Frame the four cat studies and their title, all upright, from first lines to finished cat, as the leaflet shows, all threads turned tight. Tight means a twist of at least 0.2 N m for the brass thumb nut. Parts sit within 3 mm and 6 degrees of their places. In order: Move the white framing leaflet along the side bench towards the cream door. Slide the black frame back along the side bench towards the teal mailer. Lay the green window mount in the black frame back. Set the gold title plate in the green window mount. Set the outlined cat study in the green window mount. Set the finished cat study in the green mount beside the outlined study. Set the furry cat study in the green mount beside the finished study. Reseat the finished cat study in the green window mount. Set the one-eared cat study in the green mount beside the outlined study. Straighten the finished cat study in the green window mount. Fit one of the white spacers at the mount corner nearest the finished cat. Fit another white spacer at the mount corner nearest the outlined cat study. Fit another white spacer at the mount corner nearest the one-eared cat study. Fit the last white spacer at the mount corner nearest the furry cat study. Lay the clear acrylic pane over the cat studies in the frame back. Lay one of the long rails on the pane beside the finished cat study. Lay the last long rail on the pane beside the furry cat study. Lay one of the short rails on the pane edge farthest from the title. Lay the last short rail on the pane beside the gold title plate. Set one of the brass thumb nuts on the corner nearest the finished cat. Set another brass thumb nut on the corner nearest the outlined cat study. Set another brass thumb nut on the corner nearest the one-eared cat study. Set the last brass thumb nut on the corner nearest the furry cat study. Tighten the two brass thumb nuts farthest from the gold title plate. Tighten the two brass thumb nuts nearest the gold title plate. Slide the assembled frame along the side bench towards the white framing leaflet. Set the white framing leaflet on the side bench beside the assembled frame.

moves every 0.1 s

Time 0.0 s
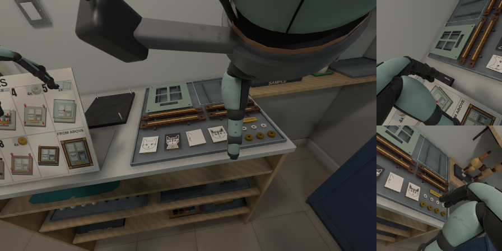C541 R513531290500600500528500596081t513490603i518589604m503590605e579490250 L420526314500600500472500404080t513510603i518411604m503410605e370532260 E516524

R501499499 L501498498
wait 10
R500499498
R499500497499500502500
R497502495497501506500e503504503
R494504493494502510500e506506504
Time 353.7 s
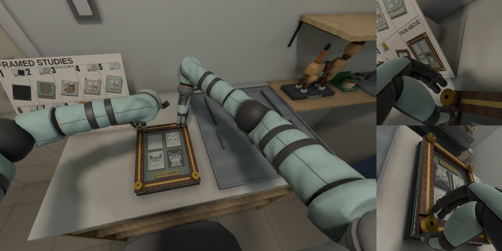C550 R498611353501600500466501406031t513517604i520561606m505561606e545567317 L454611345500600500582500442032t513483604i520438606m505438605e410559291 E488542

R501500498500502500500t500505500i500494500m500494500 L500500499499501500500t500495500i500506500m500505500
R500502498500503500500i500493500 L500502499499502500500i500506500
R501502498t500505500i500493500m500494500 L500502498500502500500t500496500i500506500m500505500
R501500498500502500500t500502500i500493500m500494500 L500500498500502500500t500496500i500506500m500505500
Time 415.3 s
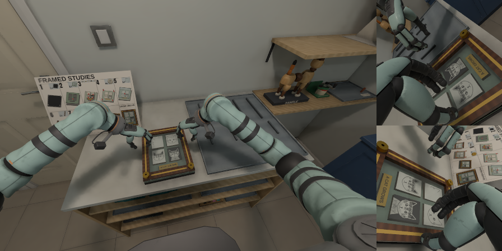C546 R500614345501600501403500526033t512516604i520562605m505562606e578596303 L456614336500600501407500462034t513484604i520437605m505437606e389580272 E488542

R502503489499460500500e492494508 L502505488499474500500
R502504490500460500500 L502505488499474500500
R502504490500460500500 L503504489500474500500
R503504489500460500500 L503504489500474500500e500510492
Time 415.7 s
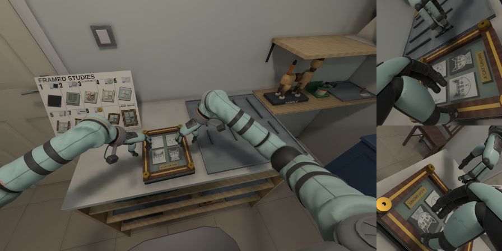C546 R501616341500600500406500466033t512516604i520562605m505562606e575593307 L457616331500600500429500429034t513484604i520437605m505437606e385582267 E488542

R503503489500460500500 L504505488500474500500
R502503489500460500500 L504505488500474500500
R503504489500460500500 L503504488500474500500
R503504489500461500500e479488510 L503503489500475500500
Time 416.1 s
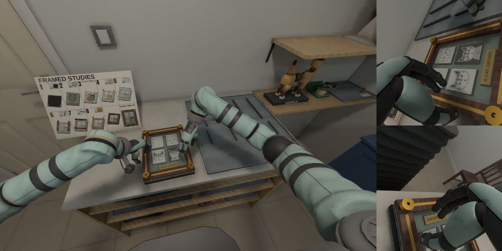C546 R502618337500600501437500422033t512516604i520562605m505562606e568587313 L458619327500600500458500409034t513484604i520437605m505437606e387587265 E488542

R502504489500462500500e479489509 L503504490500476500500
R502503490500464499500e483484510 L503503490500478500500
R502502491500471499500e488480511 L502503491500482500500
R502501493500477500500e492480510 L502502493500485500500
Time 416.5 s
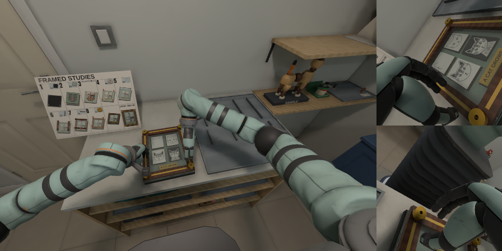C546 R503621333500600500493500400033t512516604i520562605m505562606e562580317 L459621323500600500494500400034t513484604i520437605m505437606e392592266 E488542

R502501494500480500500e493483508 L503501494500487500500
R502502494500482500500e492487506 L502501494500488500500
R502501495500483500500e492488505 L502502494500488500500
R501501495500483500500e492488504 L502502494500488500500
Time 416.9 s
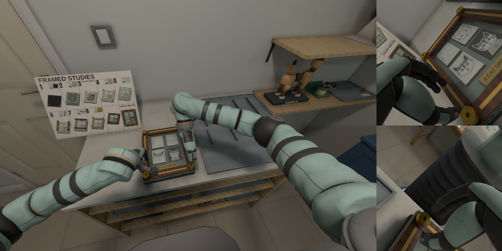C546 R503622331500600500518500402033t512516604i520562605m505562606e559574319 L459622321500600501511501401034t513484604i520437605m505437606e396596266 E488542

R501501494500482500500e492489504 L502502494500489501500
R501501494500482500500e492489503 L502502494499489501500
R502502494500482500500e492490503 L501503495500489500500
R502502495500483500500e492491502 L501503495500490500500
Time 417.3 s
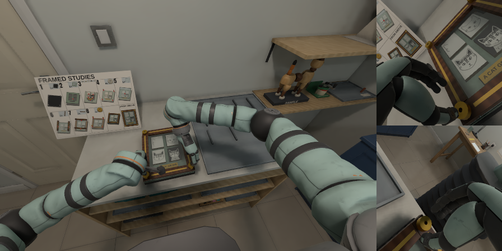C546 R504623329500600500544500410033t512516604i520562605m505562606e556569321 L460623318500600500528500404034t513484604i520437605m505437606e401601266 E488542

R501505495500485500500e493494502 L502505495500491500500
R501506496500488500500e494497501 L502505496500493500500
R501504497500493500500e496499500 L501502497500496500500
hold
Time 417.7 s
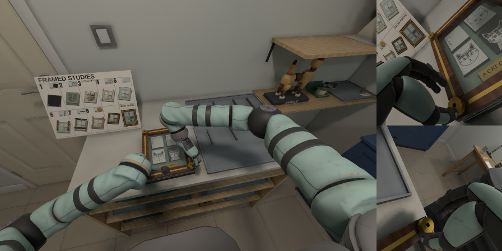C546 R504626327500600499562500422033t512516604i520562605m505562606e554567322 L460626317500600500540500408034t513484604i520437605m505437606e405604265 E488542

hold
hold
R500502496501500500500 L500503497
R500506494 L500508495500500501500
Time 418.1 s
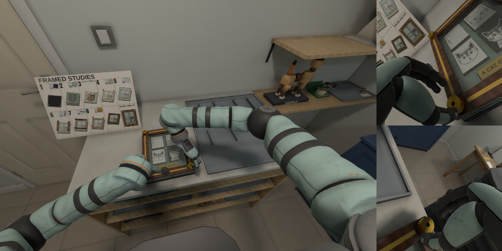C546 R504627326500600500563500422033t512516604i520562605m505562606e554568321 L460627316500600500540500408034t513484604i520437605m505437606e405605264 E488542

R500509495501501500500 L500510495
R501510496 L501510497
R501506498 L500506498
L500501499
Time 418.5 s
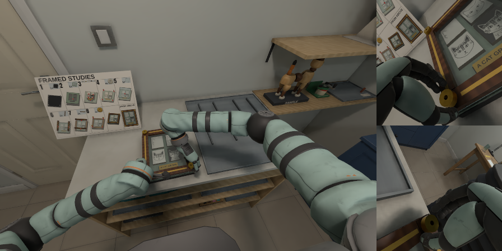C546 R504631325500600501562500421033t512516604i520562605m505562606e554571321 L460631315499600500540500408034t513484604i520437605m505437606e404605263 E488542

hold
hold
R501501499t500502500i500497500m500497500 L501500499500501500500t500498500i500502500m500503499
R501502499500502500500t500505500i500495500m500494500 L501502499t500496500i500504500m500506499
R500502499 L500502499500502500500i500504500m500505500
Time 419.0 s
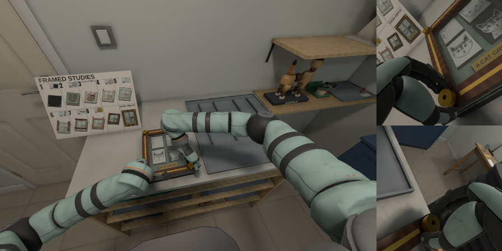C546 R504632326500600501561500421029t512518604i520560605m505559606e554572320 L460632316499600500539500408030t513482604i520439605m505440605e404605263 E488542

R500500499500502500500t500504500i500495500m500494500 L500500499500503500500t500496500i500504500m500504500
R500499499500504500500t500504500i500495500m500494500 L500499499500503500500t500497500i500504500m500504500
R500499499500505500500t500504500i500495500m500499499 L501499499500504500500t500497500i500504500m500505500
R501499499501505500500t500504500i499500500m500500499 L501498499500506500500t500497500i500504500
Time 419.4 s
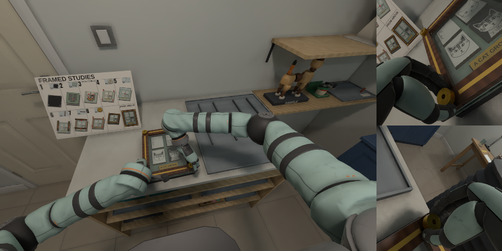C546 R504632325500600500557500418021t513522604i521556605m505555606e554572320 L460633316499600500535500406022t513479604i520443605m505445605e402603263 E488542

R501499500501509500500t501500500i499499500m500497499 L500498499500510500500t500496500i500505500m501500500
R500499499500525500500t501507498i499496499m500493498 L500499499500524500500t500499500i499500500
R500498499500541500500t502513496i499491498m500490497 L501499499500540500500t500494499i499503499m500504499
R501499499500547500500t502518494i499489497m499489496 L500499498500548499500t501488497i499506498m499508497
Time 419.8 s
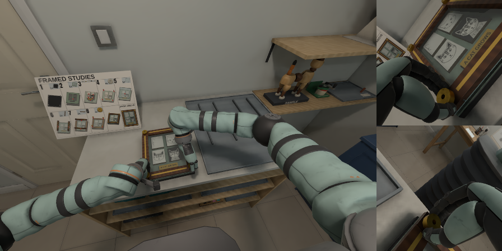C546 R504632325501600501524501403018t513524604i520554606m506554605e560574320 L460633316499600500499500400019t513477604i520445605m506445605e391594264 E488542

R501499500500548500500 L500498499500549499500t501482494i499509497m499511496
R501498500500549501500t502518494m499489496 L499498499500549500500
R501498499500549501500 L499498499499550500500i499509498m500511496
R501499499500548500500 L500499499499549499500t499484495
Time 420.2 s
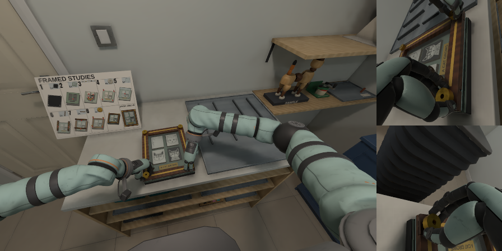C546 R504632325501600500452501412016t512524604i521553605m505553605e576578315 L460633315498600500431499428016t515475604i520446605m505446605e381578264 E488542

R501499499500549500500 L499498499500549499500
R501498499500549501500 L499498500500548499500
R501498499500549501500 L499499500500548500500
R501499499500549500500e527504483 L500499500500549500500
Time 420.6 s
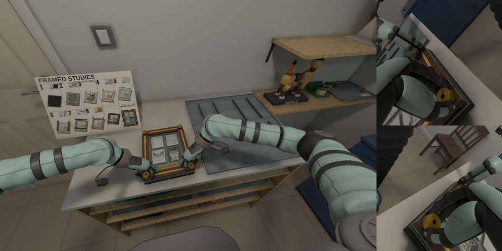C546 R504632326501600499405501468016t512525604i521553605m505553605e591579308 L460633316499600501400500492016t515475604i521447605m505446606e382569272 E488542

R501499499501548500500 L500499500499550500500
R500499498501548500500e514512485 L500498500499550500500
R500499498500549500500 L500498500500550500500t498484494i498508497
R500499498500549500500 L500498500500549501500
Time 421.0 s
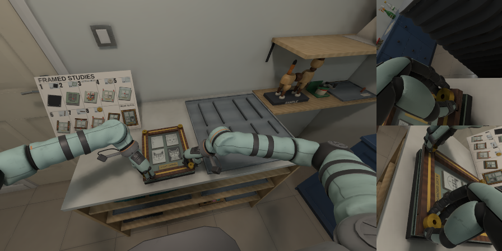C546 R504632325501600498408501540016t512525604i521553605m505553605e597584301 L460632316501600501421500562016t515475604i521447605m505446606e394570282 E488542

R500499498501549500500e486532486 L500498499500549501500
R500498498501550500500 L500498499500550501500
R500499498501550500500 L501498500500550501500
R499499499501549499500i497490496 L501498500500550501500
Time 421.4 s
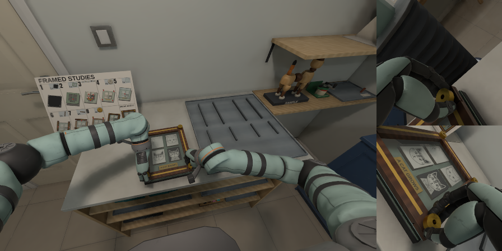C546 R504632325499600498460501591016t512525604i521553605m505553605e588599296 L460633316501600500483500599016t514475604i520447605m505446606e408569292 E488542

R499498499501545499500 L501498499500546501500
R500498499501529499500 L501498499500529501500
L501498499500511501500
Rt502515495i499492497m501493497 Lt497484495
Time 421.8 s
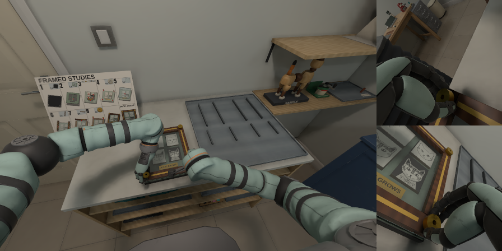C546 R504632325499600499502501600016t512524604i520553605m504552605e575610290 L460633316500600499527500596016t514475604i520447605m505447605e416568295 E488542

R500498498t501512497i499493498m501494498 Lt496489497i499505499m500508497
Lt496488497
Rt501510498i499495499m500495499 Lt498490497i499504498m500507497
R499498499500498500500t500503499i499498499m500498499 L501498499500498500500t500496499i500502499m500503499
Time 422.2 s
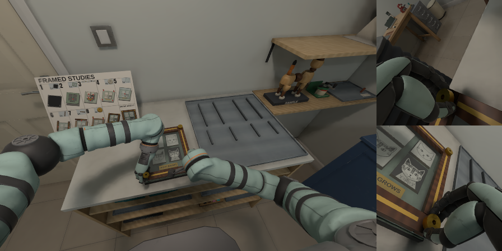C546 R504632325499600499502501600017t512524604i521554605m505553606e575610290 L460633316500600499527501596017t513476604i520447605m505446606e416567295 E488542

R499498499500496500500t500499500i500500499m500500499 L501498499500497500500t501500500i500499500m499500500
R500498499500495500500t500499500i500501500m500501500 L500498499501496500500t500501500i500499500m500499500
R500497499500492500500t500498500i500502500m500501500 L500497499501492500500t500502500i500498500m500498500
R500493499500474500500t500498500i500502500m500502500 L500494499500474500500t500502500i500498500
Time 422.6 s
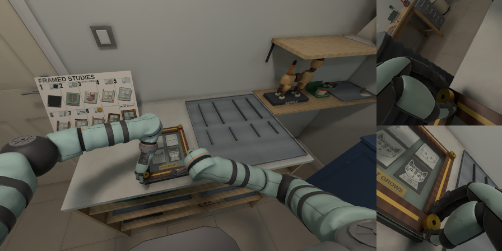C546 R504632325499600499496501600020t512522604i521555605m505555606e577608292 L460633316500600500522500598020t514477604i520445605m505444606e414567295 E488542

R500491499500455500500t500494500i500505500m500507499 L500491499500455500500t500506500i500494500m500494499
R500493499500446500500t500495500i500505500 L500492499500446499500t499505500
R500496499499444501500t500497500 L499496499500445499500
R501497499499444501500i499502500 L499499499500445500500
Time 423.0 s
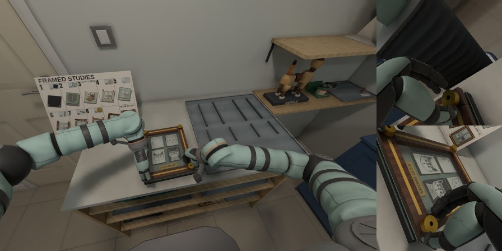C546 R504630325501600499435502576031t512517604i521560605m505561605e594590299 L460630316500600500457500590030t513482604i520440605m505439605e401568288 E488542

R501497499500445501500 L499499498500444500500
R500498500500445501500 L499499498500444499500e464499470
R500498501499445501500i500501500e487484518 L499499499500445499500
R500497501499445501500m500499500 L499500499501445500500
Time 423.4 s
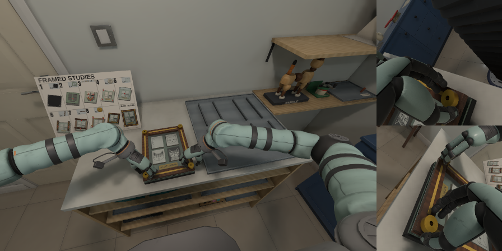C546 R505630325502600500400502493032t512517604i520561605m505562605e595578306 L460630316499600500402499518032t513483604i520439605m505438605e386568276 E488542

R499497500499445501500 L499499498501445500500
R499498499499447500500 L501498497500448499500e486501481
R499498499500448500500 L502498497500450499500e493525479
R499498499500447500500 L501499498501448499500
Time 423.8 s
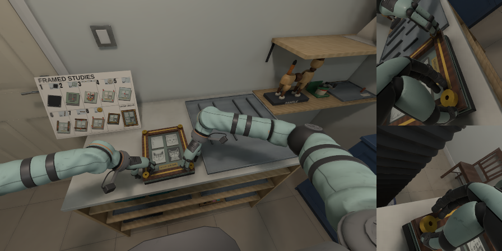C546 R504630325501600500429501430032t512517604i520562605m505561605e581577314 L460630315499600499413498451032t513483604i520439605m505438605e379569267 E488542

R500498498500445499500 L501499499502445500500
R500498499500444499500 L501498500501444500500
R500499499500444499500 L501498500501444500500
R500501499500445500500 L501500500501444501500
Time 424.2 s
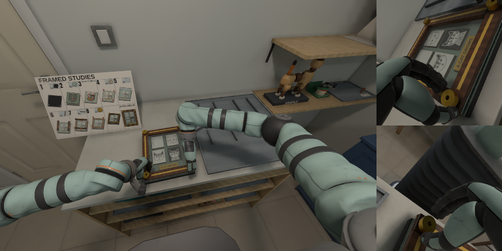C546 R504630325500600500513500401032t512517604i520562605m505561605e563573320 L460630315501600499487499401032t513483604i520439605m505438605e387586266 E488542

R501502499501446500500 L501502499501446502500
R501502499501463499500 L502501499501464502500
R500500499501485499500 L502499499501486502500
hold
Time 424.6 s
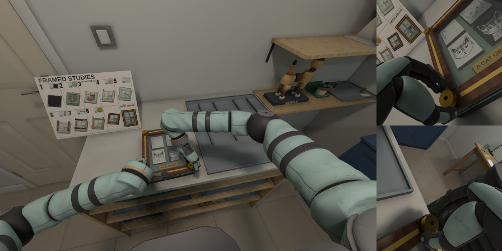C546 R504631325500600501562501422032t512517604i520562605m505561605e554571321 L460631316500600500540500408032t513483604i520439605m505438605e400599267 E488542

hold
hold
hold
R501501499499501500500t500505500i500496500m500496500 L501501499499501500500t500495500i500504500m500504500
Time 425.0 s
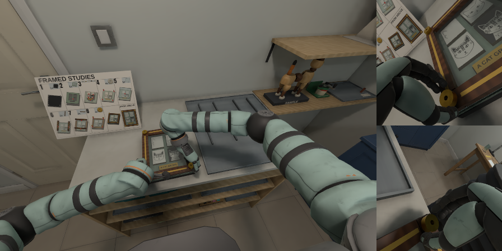C546 R504631326500600501562501422032t512517604i520562605m505561605e554571321 L460631316500600500540500408032t513483604i520439605m505438605e401599267 E488542

R501502498m500495500 L501502498499502500500i500505500m500505500
R501502498500502500500t500505500i500496500m500495500 L500501498500503500500t500495500
R501501499500503500500t500504500i500496500m500495500 L500500499500503500500t500496500i500505500m500505500
R501499499500503500500t500504500i500496500m500495500 L500499499500503500500t500496500i500505500m500505500
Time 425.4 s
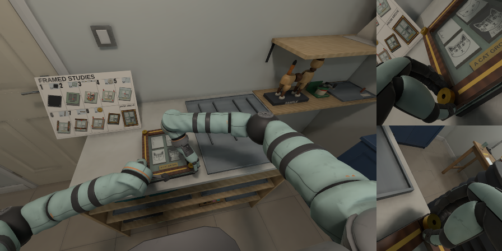C546 R504632325500600500559500419021t512522605i520556605m505555605e554572320 L460632315500600499536500407021t513478605i520445605m505444605e400599267 E488542

R500498499500504500500t500502500i500496500m500495500 L500499499500504500500t500501500i500505500m500505500
R500499499500506500500t500499500i500496500m501500500 L501499499500506500500i499500500m500505500
R501499500500510500500t501504499i500499500m500498499 L501499499500509500500t500495499i499503499m500501499
R501499500500524500500t501512497i499496499m500495498 L501499499500524500500t501487497i499506498m500504498
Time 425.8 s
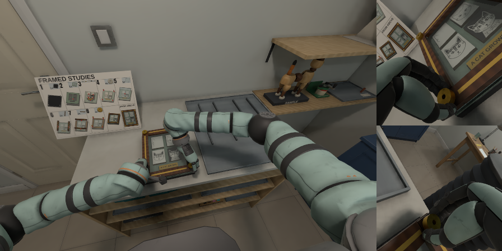C546 R504632325501600500551500414020t512522605i520555606m506554606e555572320 L460633315499600500528500404020t513478605i520445606m505447606e397596267 E488542

R501499499500540500500t502519494i499493497m499491496 L500499498500540500500t501482495i499509497m500507496e465465496
R501499499500548500500t503519494i498492497m499490496 L500498499500548500500t501486496i499508498m500506498
R501498499500549500500t503519494i499491497 L501498499500549500500t501486495i498509497m500507497
R501498499500549501500 L501498498500550499500t501484495i498510497m500507497
